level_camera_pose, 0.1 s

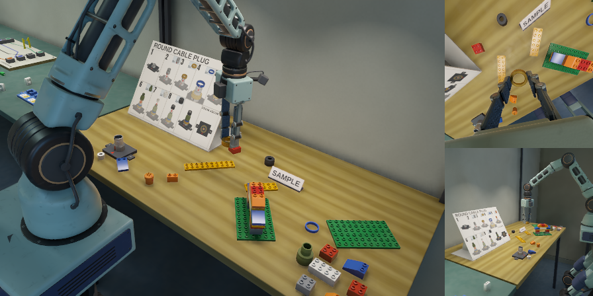R 49 511 912, 0 100 0, 49 0 -87, 42. Base. Camera 661, 3 52 86, 100 -6 0
R512628478500600500549500413042 B500500500

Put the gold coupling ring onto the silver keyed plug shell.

R499628483500600500563500422036
